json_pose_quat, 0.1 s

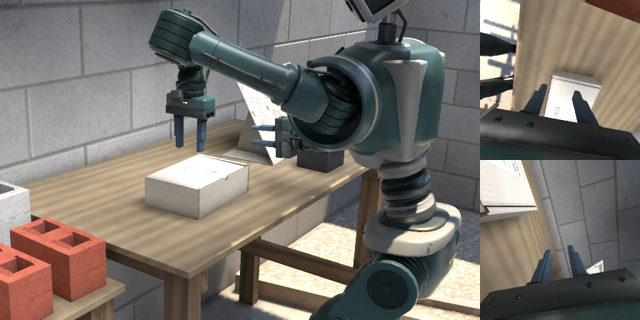R 453 -202 922, 99 2 -10, 10 -2 99, 30. L 438 138 973, 0 -1 -100, 100 2 0, 50. Base. Camera -424 1324 1398, 50 -82 -30, -85 -53 4
{"right": {"position": [0.453, -0.202, 0.922], "rotation": [0.462, 0.525, 0.524, 0.486], "gripper": 0.030}, "left": {"position": [0.438, 0.138, 0.973], "rotation": [0.003, 0.699, 0.715, -0.001], "gripper": 0.050}, "base": [0.000, 0.000, 0.000]}

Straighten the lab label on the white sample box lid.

{"right": {"rotation": [0.462, 0.526, 0.524, 0.485]}, "left": {"position": [0.436, 0.152, 0.981], "rotation": [0.000, 0.699, 0.715, -0.002]}}
